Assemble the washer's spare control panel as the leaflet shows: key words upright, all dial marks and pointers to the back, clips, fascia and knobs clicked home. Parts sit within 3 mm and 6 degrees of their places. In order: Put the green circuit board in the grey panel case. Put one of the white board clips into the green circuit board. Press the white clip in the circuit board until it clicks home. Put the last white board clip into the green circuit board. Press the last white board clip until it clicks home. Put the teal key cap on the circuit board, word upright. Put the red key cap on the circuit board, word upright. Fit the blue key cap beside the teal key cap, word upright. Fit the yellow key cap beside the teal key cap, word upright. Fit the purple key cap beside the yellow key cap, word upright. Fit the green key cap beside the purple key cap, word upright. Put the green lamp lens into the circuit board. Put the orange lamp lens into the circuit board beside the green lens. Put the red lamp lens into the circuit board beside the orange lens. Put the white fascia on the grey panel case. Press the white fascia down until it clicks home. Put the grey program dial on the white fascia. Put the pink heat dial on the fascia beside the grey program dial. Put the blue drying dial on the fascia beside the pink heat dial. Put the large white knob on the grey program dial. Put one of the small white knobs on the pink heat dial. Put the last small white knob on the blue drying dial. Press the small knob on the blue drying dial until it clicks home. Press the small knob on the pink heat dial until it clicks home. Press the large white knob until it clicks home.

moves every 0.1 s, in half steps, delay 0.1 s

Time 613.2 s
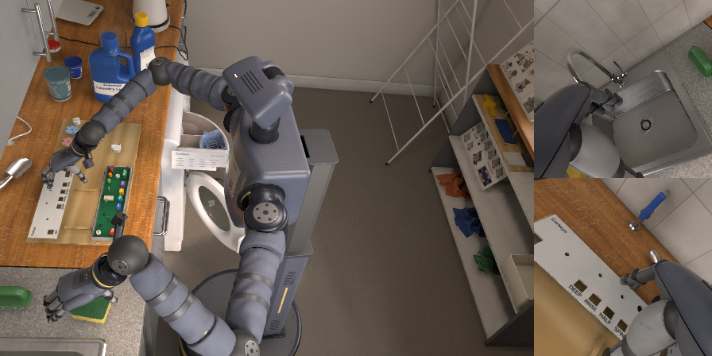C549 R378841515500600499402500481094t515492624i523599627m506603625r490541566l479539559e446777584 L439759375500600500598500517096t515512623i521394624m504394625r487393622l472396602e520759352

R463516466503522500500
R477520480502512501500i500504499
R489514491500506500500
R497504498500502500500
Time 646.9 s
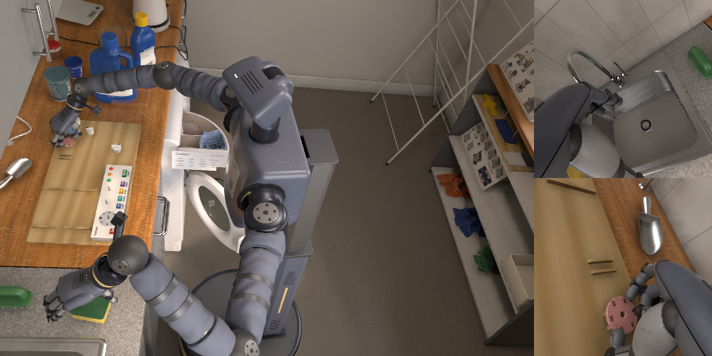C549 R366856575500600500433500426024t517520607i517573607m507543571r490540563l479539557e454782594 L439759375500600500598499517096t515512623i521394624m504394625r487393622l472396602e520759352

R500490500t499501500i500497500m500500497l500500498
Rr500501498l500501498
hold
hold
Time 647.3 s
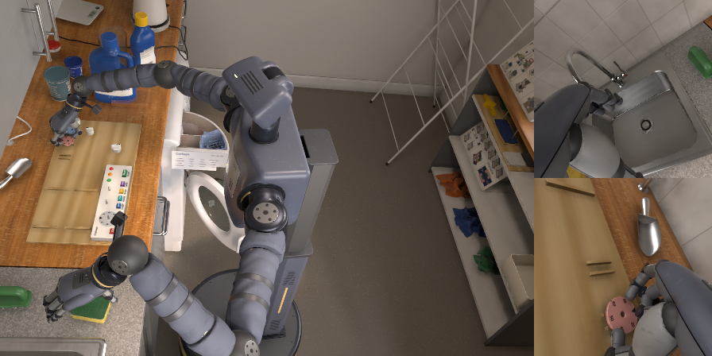C549 R366855576500600500433500426024t516520607i516573608m507543568r491541560l479540555e454781594 L439759375500600500598499517096t515512623i521394624m504394625r487393622l472396602e520759352

R500478500
R501458498
R513450483
R529456462
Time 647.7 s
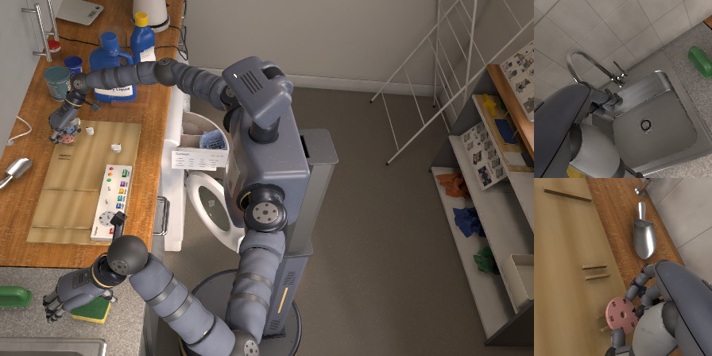C549 R366849575500600500433500426024t516520607i516573608m507543568r491541560l479540555e456777598 L439759375501600500598499517096t515512623i521394624m504394625r487393622l472396602e520759352

R540468445e525466537
R550482432
R554490423
R558496418t501504499i501495499
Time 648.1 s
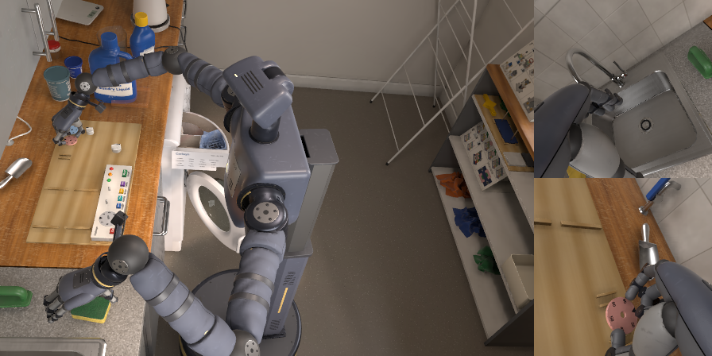C549 R377843560500600500433500426024t516520607i516573608m507543568r491541560l479540555e462771606 L439759375501600500598499517096t515512623i521394624m504394625r487393622l472396602e520759352

R559496417498498499500m500501499
R560498415i501495498m500501498r499501499l500500499
R562500414t500505498r499501498l500501498e499486502
R563500412498500499500m500500498
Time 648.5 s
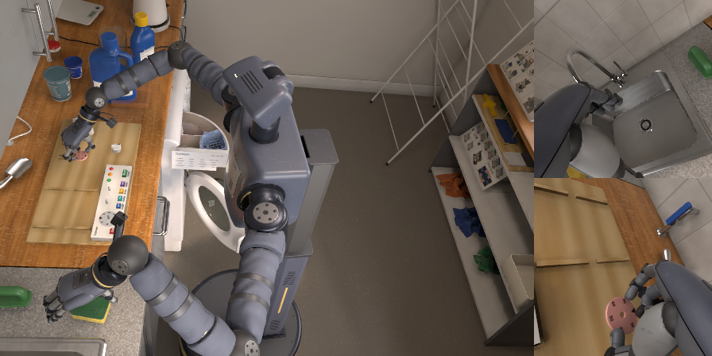C549 R388842544500600500433500426024t517519607i517573608m507544567r490542560l479540554e463769607 L439759375501600500598499517096t515512623i521394624m504394625r487393622l472396602e520759352

R562500414r500501498
R560500415498498499500
R558502418498498499500
R554502423
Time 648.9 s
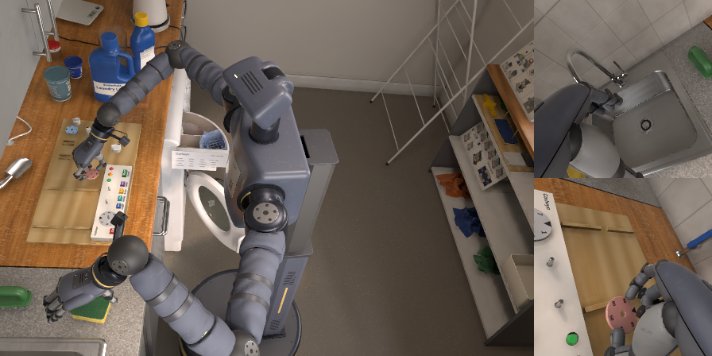C549 R403842523500600499434500425024t517520607i517573608m507544565r490543558l478541553e461769605 L439759375500600500598499517096t515512623i521394624m504394625r487393622l472396602e520759352

R549504429498500499500t499504499
R543506437
R534514453t499503499i500496499r500500501
R523518470m500500501r500499502l500499501
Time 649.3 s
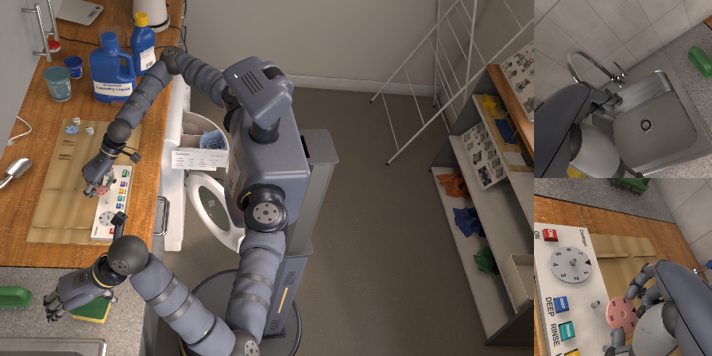C549 R412844510501600499434499425024t516520607i517573608m507544565r490543558l478541553e457774600 L439759375500600500598499517096t515512623i521394624m504394625r487393622l472396602e520759352

R511512486m500500502
R504504495l500499502
hold
hold
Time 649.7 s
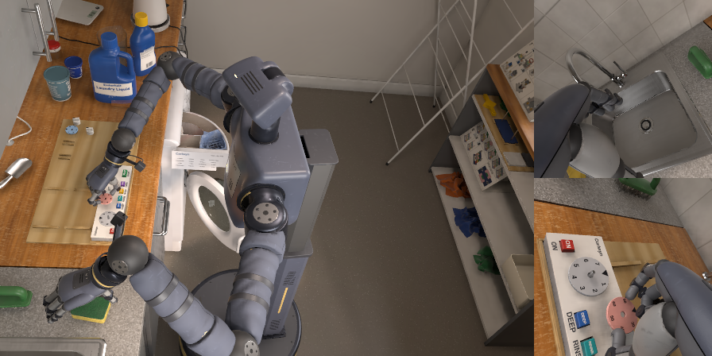C549 R414846507501600498434499425024t516520607i516573608m507544567r490542560l478540554e456775599 L439759375500600500598499517096t515512623i521394624m504394625r487393622l472396602e520759352

R502502501499500502500
R502506501496500502500
R502510501
R500510503499500502500
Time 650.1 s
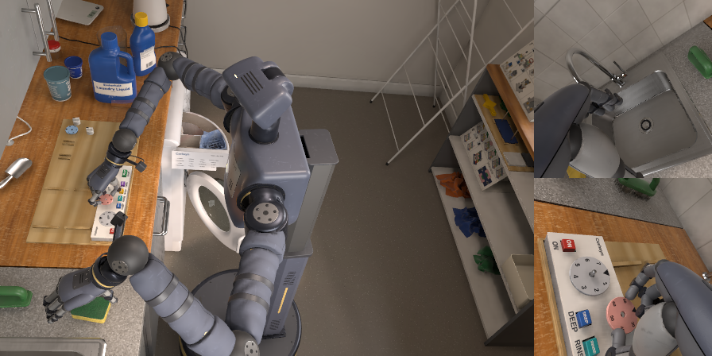C549 R414847507500600497434497425024t516520607i516573608m507544567r490542560l478540555e457776600 L439759375500600500598499517096t515512623i521394624m504394625r487393622l472396602e520759352

R500512500
R500512500
R500512500e497498498
R500512500
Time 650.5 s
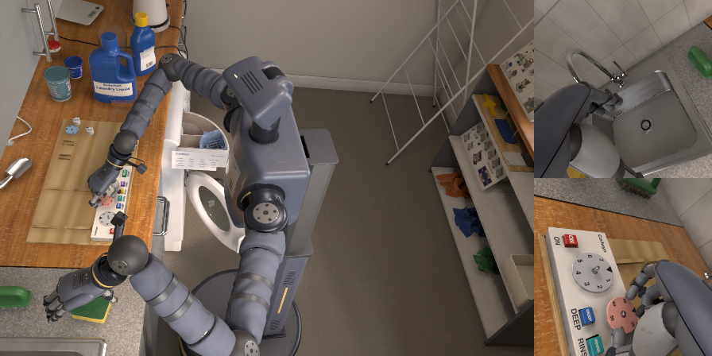C549 R414850508499600497434497425024t516520607i516573608m507544567r490542560l478540555e457777599 L439759375500600500598499517096t515512623i521394624m504394625r487393622l472396602e520759352

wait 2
R502500501
hold
R500500500
hold
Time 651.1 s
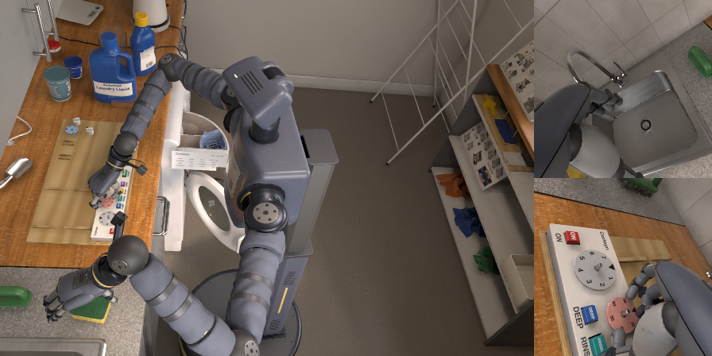C549 R414851508499600497434497425024t516520607i516573608m507544567r490542560l478540555e457777599 L439759375500600500598499517096t515512623i521394624m504394625r487393622l472396602e520759352

Rt500501499i500498499
Rt500501500i500499500
Rt500498500i500502500
Rt498497500i499503500
Rt499495501i499505500
Rt500497500m500500504r500500502l500500502
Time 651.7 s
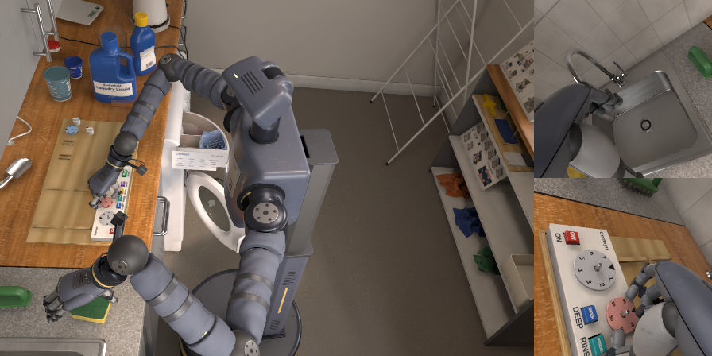C549 R414851508499600497434497425028t515517607i516576608m507544567r490542560l478540555e457777599 L439759375500600500598499517096t515512623i521394624m504394625r487393622l472396602e520759352

Rm500499505l501499504
Rm500500505
R500498500i500500499m500500504r500500502
R500492500r500500502l500500502
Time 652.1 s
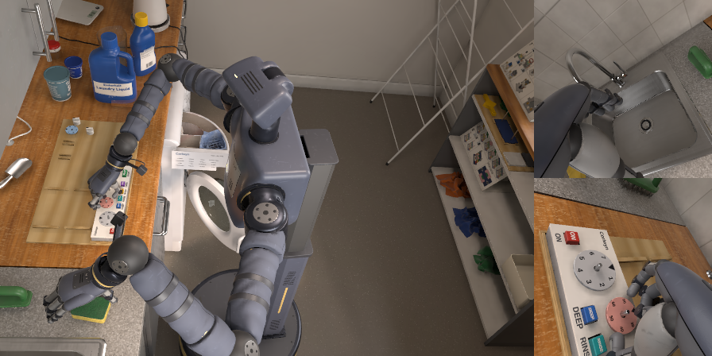C549 R414851508499600497434497425030t516516607i516578608m507544573r490541562l479539558e457777599 L439759375500600500598499517096t515512623i521394624m504394625r487393622l472396602e520759352

R497484508500504500500r500500502
R490476520500510500500r500500502
R477476540501522498500
R465484562501534498500r500499501
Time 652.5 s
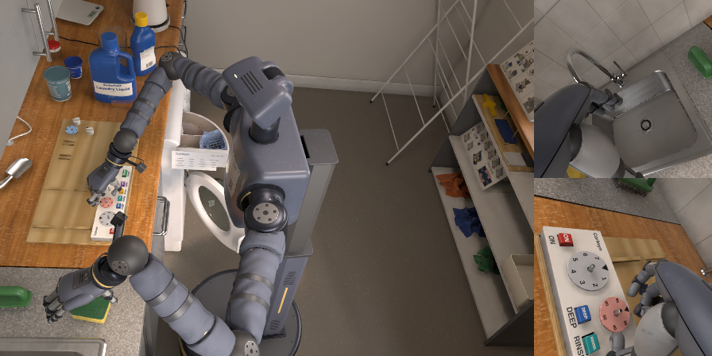C549 R412847510499600497430497429030t516516607i516578607m506544574r490541564l478539560e459775602 L439759375500600500598499517096t515512623i521394624m504394625r487393622l472396602e520759352

R456492577501542498500r500499501
R452498585501546498500
R447500588500548500500t500501500i500499500
R446500590500550500500r500500501e518490516
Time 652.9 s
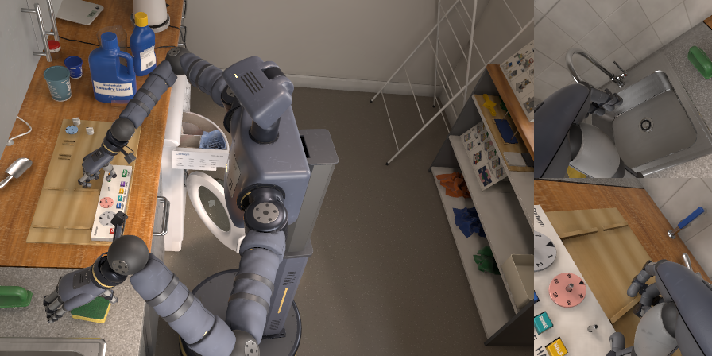C549 R401845530500600497409498459030t516516607i516578607m506544574r490540565l478539560e465774607 L439759375500600500598500517096t515512623i521394624m504394625r487393622l472396602e520759352

R446500592501552498500
R445498594501552498500
R447500595503550500500
R446500592503550500500
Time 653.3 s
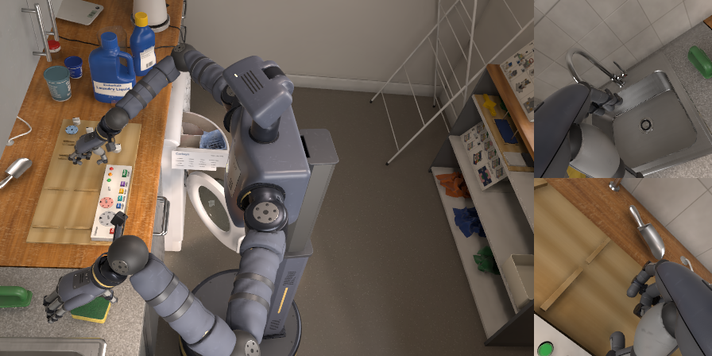C549 R391845548500600498400500492029t516517607i516577607m506544574r490540566l478539560e467773609 L439759375500600500598499517096t515512623i521394624m504394625r487393622l472396602e520759352

R445500591503552500500
R445500591503552500500e489500491
R446500590502550501500e483500487
R448498587502548501500e478498483
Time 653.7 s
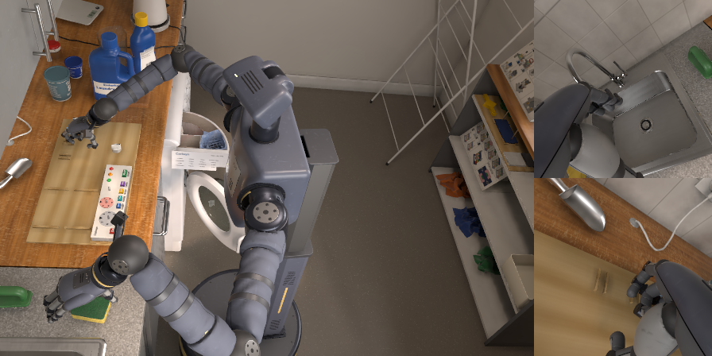C549 R377845571500600499406500535029t516517607i516577607m506544574r490540566l478539560e465773607 L439759375500600500598500517096t515512623i521394624m504394625r487393622l472396602e520759352

R453500580501544498500e476504479
R457502575503542500500e476508476
R465506562502536501500
R472508546502526501500
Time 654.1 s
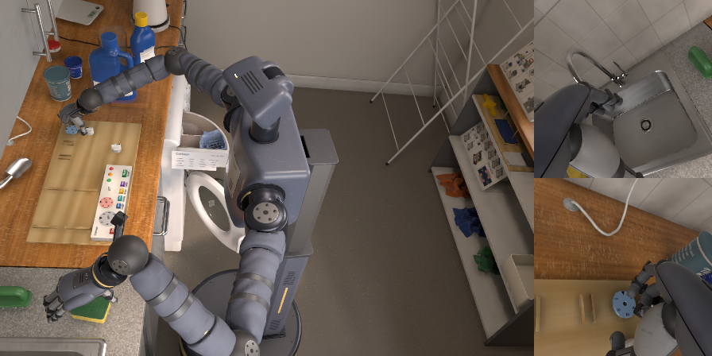C549 R369846586500600500420500560029t516517607i516577607m506544574r490540566l478539560e460775603 L439759375500600500598500517096t515512623i521394624m504394625r487393622l472396602e520759352

R482508529502516501500
R493504512
hold
hold
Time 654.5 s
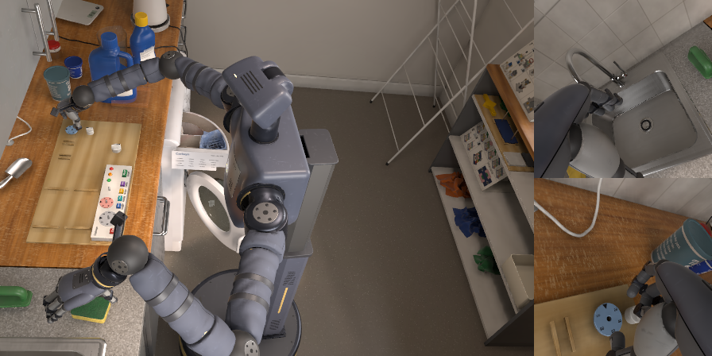C549 R366847591500600500426500568029t516517607i516577607m506544574r490540566l478539560e458776601 L439759375500600500598499517096t515512623i521394624m504394625r487393622l472396602e520759352

R500514500501500498500
R499528502501502498500
R499534502
R499532502
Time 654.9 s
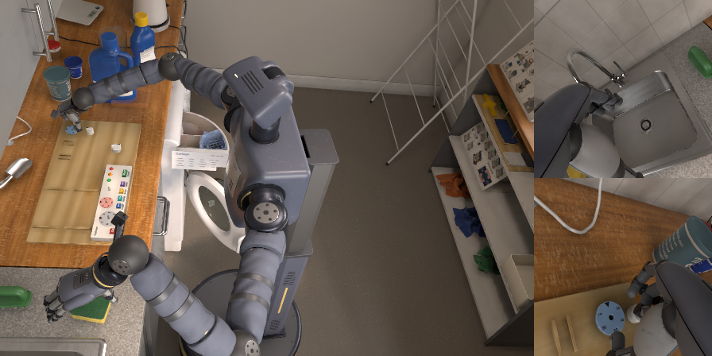C549 R365851591500600500427500568029t516517607i516577607m506544574r490540566l478539560e457778599 L439759375500600500598500517096t515512623i521394624m504394625r487393622l472396602e520759352

R500526500
R500518500
R502510501
hold
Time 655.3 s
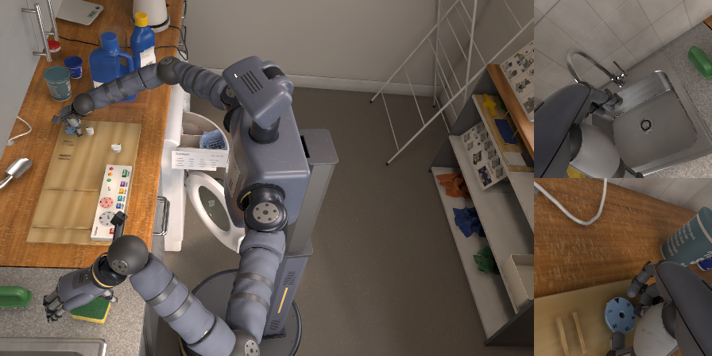C549 R365856591500600500427500568029t516517607i516577607m506544574r490540566l478539560e456780598 L439759375500600500598500517096t515512623i521394624m504394625r487393622l472396602e520759352

hold
Rt501505499i500496500
Rt501506499i500495500
Ri501495500
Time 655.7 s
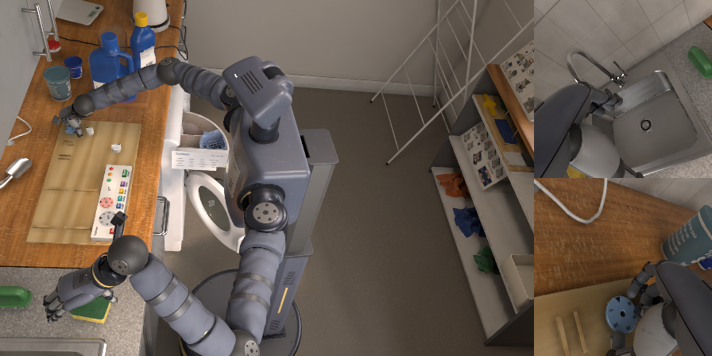C549 R365856591500600500427500568024t516520606i516574607m506544574r490540566l478539560e456780598 L439759375500600500598499517096t515512623i521394624m504394625r487393622l472396602e520759352

Rt500499500i500499500
R500500500t500501500i500498499m500500499r500500499l501500499
Rt500502500i500497499m500500497r500500497l501500497
hold
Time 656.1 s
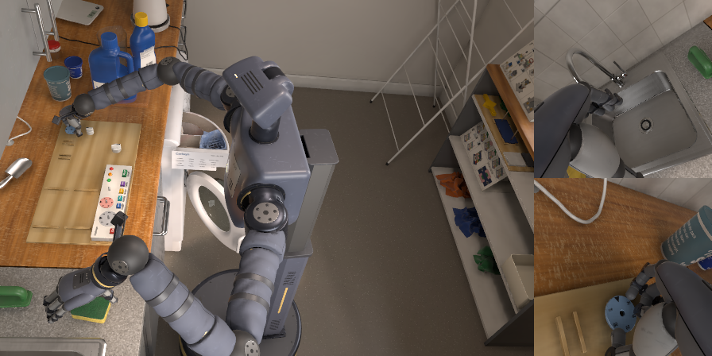C549 R365856591500600500427500568024t516520607i517573607m507544572r490540564l479539558e456780598 L439759375500600500598499517096t515512623i521394624m504394625r487393622l472396602e520759352

R500494500t500503499i500496499m500500497r500500497
R500490500t501504499m500500497r500500497l500500497
Rm500500497
Rm500500497r500500497
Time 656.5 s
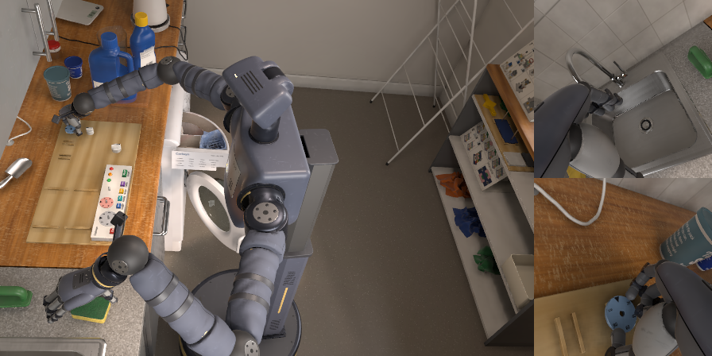C549 R365855591500600500427500568024t517520607i517573607m507544569r490540561l479539555e457779598 L439759375500600500598499517096t515512623i521394624m504394625r487393622l472396602e520759352

Rm500500497r500500497l500501498
hold
R500496500t500504499m500500497r500501498
R500478500
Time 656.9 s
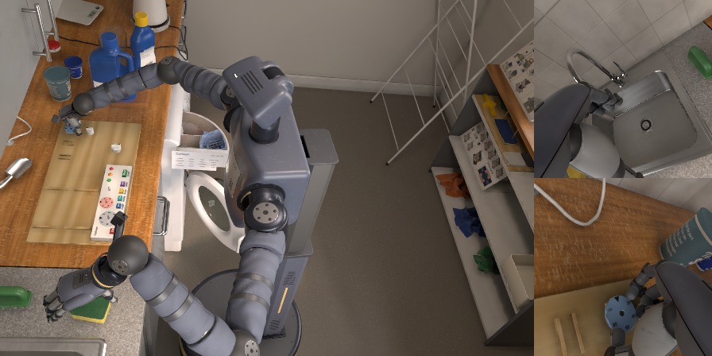C549 R365854591500600500427500568024t517520607i517573607m507544566r490540559l479540553e457779598 L439759375500600500598499517096t515512623i521394624m504394625r487393622l472396602e520759352

R502458497m500501499l500501499
R514452478r499501499
R528456461e511476519
R541468443e512480517
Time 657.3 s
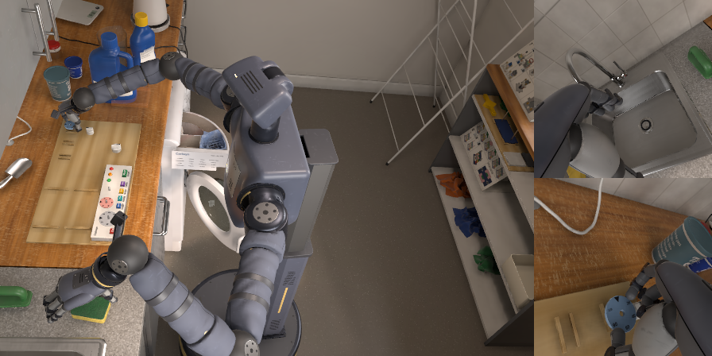C549 R368845587500600500427500568024t517520607i517573607m507545565r490542557l478541552e459775601 L439759375501600500598499517096t515512623i521394624m504394625r487393622l472396602e520759352

R549480429e507488510
R554492420
R558496418
R560500415
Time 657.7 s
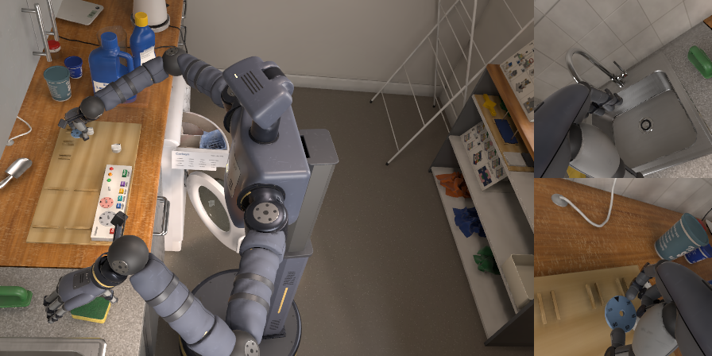C549 R380842570500600501427499568024t517520607i517573607m507545565r490542557l478541552e460774603 L439759375501600500598499517096t515512623i521394624m504394625r487393622l472396602e520759352

R561502411
R562502409
R562500409e478510473
R560500412e474510468
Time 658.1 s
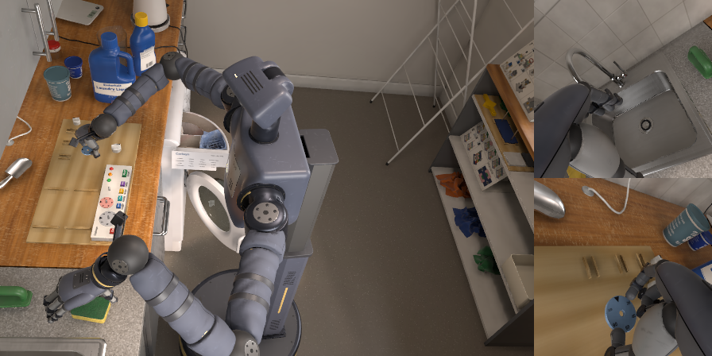C549 R394842551500600501427499568024t517520607i517573607m507545565r490542557l478541552e457777599 L439759375500600500598499517096t515512623i521394624m504394625r487393622l472396602e520759352

R560500412e474516465
R559504417501500498500e472522458
R555504422e473524454
R551504428e475522453
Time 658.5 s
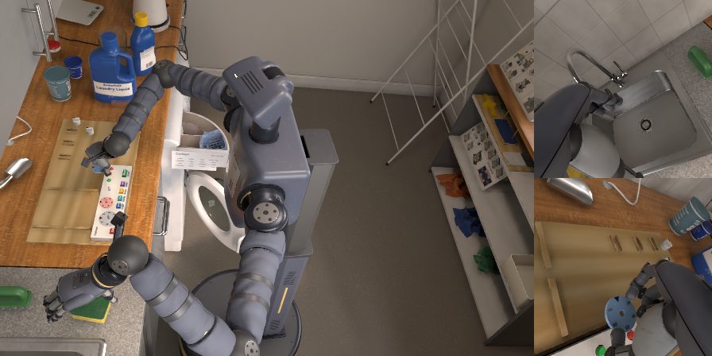C549 R406843533500600501427499568024t517520607i517573607m507545565r490542557l478541552e451781590 L439759375500600500598499517096t515512623i521394624m504394625r487393622l472396602e520759352

R544506436e479520456
R534514453
R523518470
R512514484
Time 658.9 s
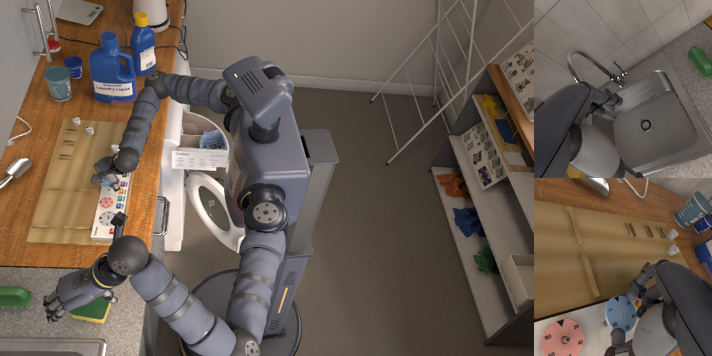C549 R414845522500600501427499568024t517520607i517573607m507545565r490542557l478541552e448786582 L439759375501600500598499517096t515512623i521394624m504394625r487393622l472396602e520759352

hold
hold
hold
R499502502
R499504502499500502500
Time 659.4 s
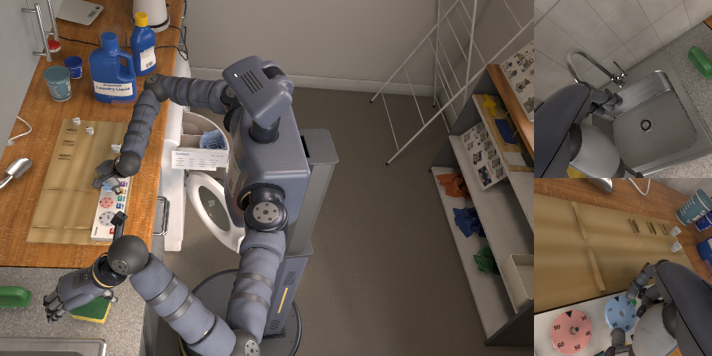C549 R414846521500600501427499568024t517520607i517573607m507545565r490542557l478541552e448786582 L439759375500600500598499517096t515512623i521394624m504394625r487393622l472396602e520759352

R499510502
R499512502
R500512500
R500512500
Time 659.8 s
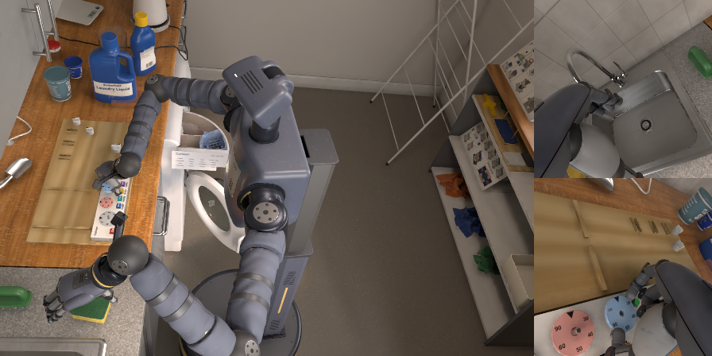C549 R414848522500600501427499568024t517520607i517573607m507545565r490542557l478541552e448787582 L439759375500600500598499517096t515512623i521394624m504394625r487393622l472396602e520759352

R500514500
R500512500
hold
hold
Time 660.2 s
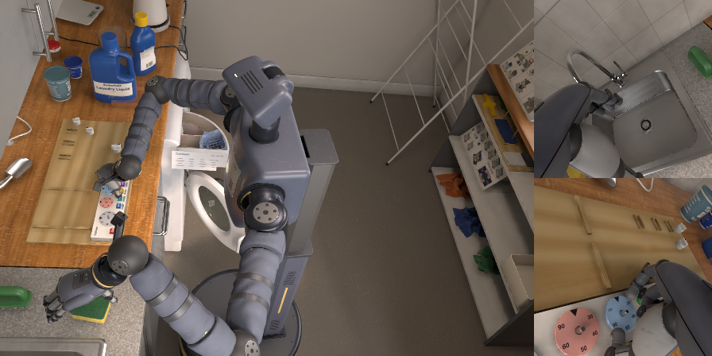C549 R414851522499600501427499568024t517520607i517573607m507545565r490542557l478541552e448788582 L439759375500600500598499517096t515512623i521394624m504394625r487393622l472396602e520759352

hold
Rt500502499i501498500
Rt500499500i500499500
Rt500498500i500502500
Rt498497500i499503499
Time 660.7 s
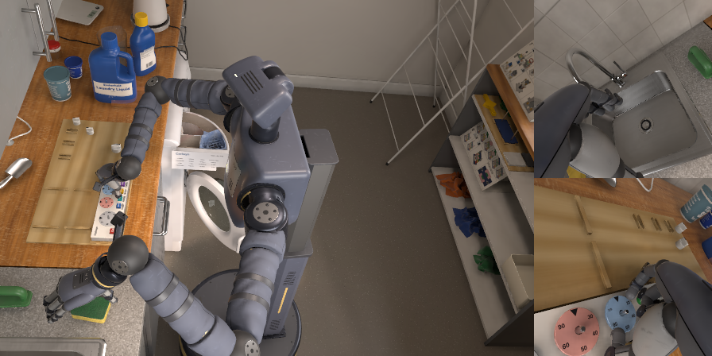C549 R414851522499600501427499568025t517519606i517573607m507545565r490542557l478541552e448788582 L439759375500600500598499517096t515512623i521394624m504394625r487393622l472396602e520759352

Rt499496501i499504500
Rm500500502r500499502l500499501
Ri500502500m500499505r500500503l501498503
Ri500501500m500499506r500500504
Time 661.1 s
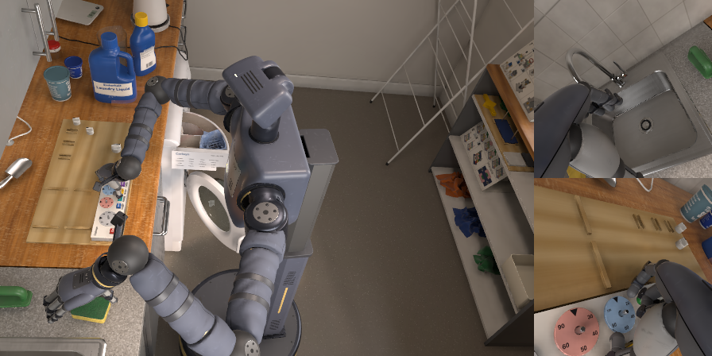C549 R414851522499600501427499568030t516516607i516577607m507544568r490541560l478540554e448788582 L439759375500600500598499517096t515512623i521394624m504394625r487393622l472396602e520759352

Rr500500503l501499503
R500496500t500500499
R500484500m500500501r500500502
R500466500m500500502r500500502l500500502
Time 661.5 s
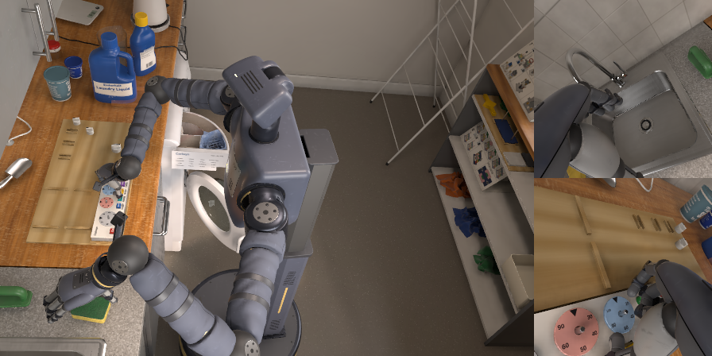C549 R414848522500600501427499568030t516516607i516578607m507544571r490541563l479539556e448788582 L439759375500600500598499517096t515512623i521394624m504394625r487393622l472396602e520759352

R500456500r500499503
R500454500m500500502r500499503l500500502e492476504
R502466501l500500502
Rm500500501
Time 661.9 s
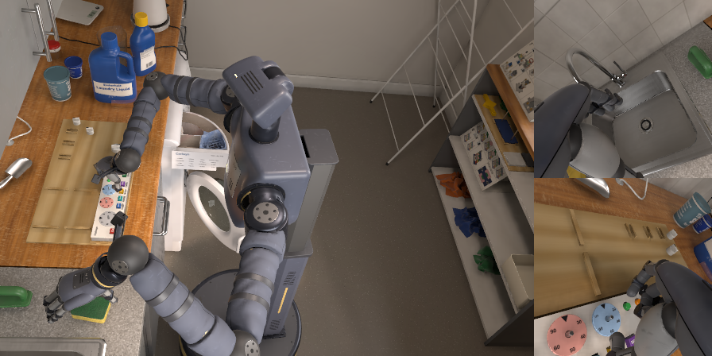C549 R414840522499600501427499568030t516516607i516578607m506544573r490540566l478539559e447784583 L439759375500600500598500517096t515512623i521394624m504394625r487393622l472396602e520759352

R500498500
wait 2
Rt501500501i500501502
Rt502496508i499507510
Rt502487515i498517516
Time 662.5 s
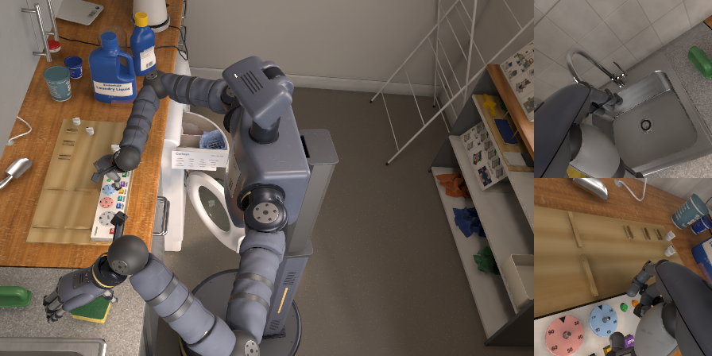C549 R414840522499600501427499568032t517515609i516580611m506544574r490540566l478539560e447784583 L439759375500600500598500517096t515512623i521394624m504394625r487393622l472396602e520759352

Rt498478515i499522514
Rt498477509
Rt499485502i501508501
Rt500494499i501504499
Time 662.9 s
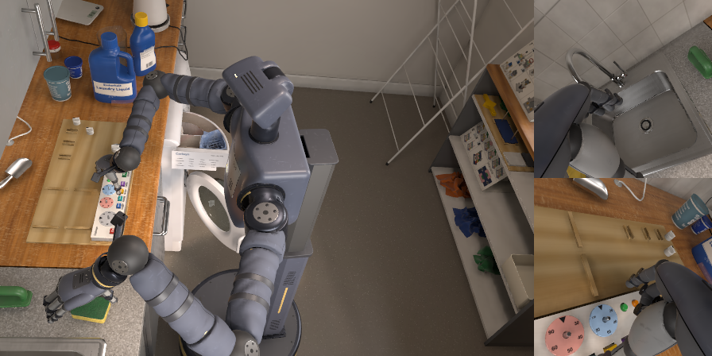C549 R414840522499600501427499568069t516489624i515603625m506544574r490540566l478539560e447784583 L439759375500600500598499517096t515512623i521394624m504394625r487393622l472396602e520759352

Rt500498499
hold
hold
Rt499499500
hold
